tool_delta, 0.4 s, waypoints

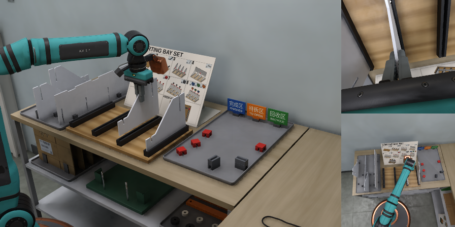R -152 661 1495, 0 100 0, -79 0 62, 4. Base. Camera 827, -2 44 90, 100 5 0

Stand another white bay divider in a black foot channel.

R500502501501500500496 B500500500
